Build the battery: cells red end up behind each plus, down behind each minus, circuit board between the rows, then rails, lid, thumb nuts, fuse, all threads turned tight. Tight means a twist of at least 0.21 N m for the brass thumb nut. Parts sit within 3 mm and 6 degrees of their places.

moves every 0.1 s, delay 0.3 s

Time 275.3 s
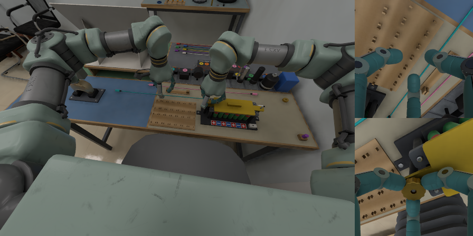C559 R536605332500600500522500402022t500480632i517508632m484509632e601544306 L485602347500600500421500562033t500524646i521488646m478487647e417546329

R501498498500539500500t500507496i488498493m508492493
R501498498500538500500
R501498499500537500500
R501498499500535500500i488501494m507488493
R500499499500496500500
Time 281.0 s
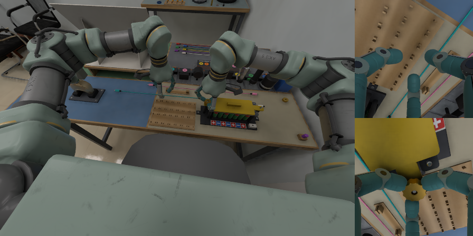C559 R536605333499600500416499446022t500482632i516509631m481508631e601552306 L485602347500600500421500562033t500524646i521488646m478487647e417546329

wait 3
Rt500506497i490497495m508495496
Rt500502499i497500499m503498499
Rt500499500i501500500m499500500
Rt500498500i502502500m498501500
Rt500497500i502502500m497502500
Rt500496500i503503500m496502500
Rm498501500
Rt500497500m500500499
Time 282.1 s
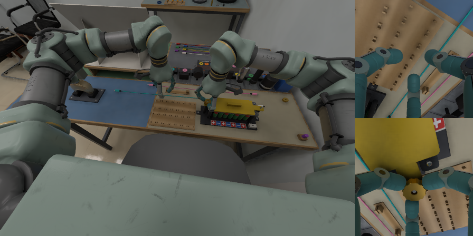C559 R536605333499600500416499446026t500480632i519510632m480509631e601552306 L485602347500600500421500562033t500524646i521488646m478487647e417546329

Rt500498500m501501501
Rt500498500i501501500m500502501
R500498499500497500500
R500497499500486500500i501501501m500502501
R499497500500475500500
R499498499501468500500
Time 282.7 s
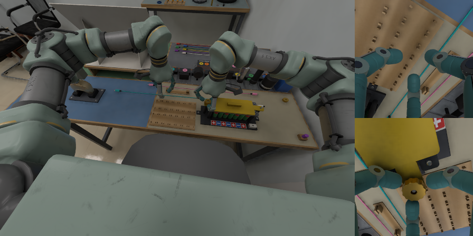C559 R536605333500600500416500446033t500475632i521512632m478511632e601551306 L485602347500600500421500562033t500524646i521488646m478487647e417546329

R499499499500466499500t500505500i496497500m504498500
R500499499500466499500t500505501
R500500499500469500500i496497500m504497500
R500499499500479500500t500503500i496497500m504498500
Rt500503500i500500499m504498500
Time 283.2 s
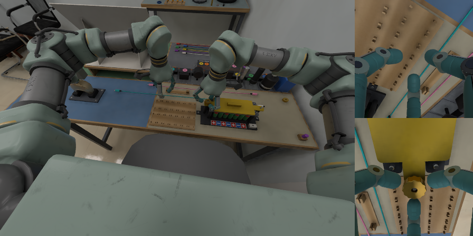C559 R536605333500600500445500416032t500477632i521512633m479512633e600547307 L485602347500600500421500562033t500524646i521488646m478487647e417546329

Rt500498500m504498500
Rt500500499i498498499m501500499
Rt500503497i492495496m505497496
Rt500506496i490494494m508495494
Rt500505497i491495495m507496495
